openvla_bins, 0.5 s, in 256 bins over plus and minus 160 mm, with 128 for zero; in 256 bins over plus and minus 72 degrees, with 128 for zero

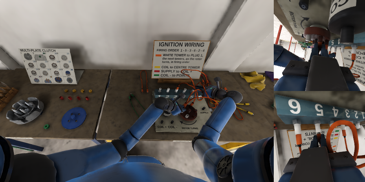R 441 -22 772, -40 -25 88, -88 38 -29, 13. L 302 118 689, 77 23 60, -24 -77 60, 13. Base. Head 0 52. Camera 711, 0 -62 -79

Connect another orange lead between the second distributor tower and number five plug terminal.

128 132 133 128 128 128 1 128 128 128 128 128 128 0 128 128 128 128 128
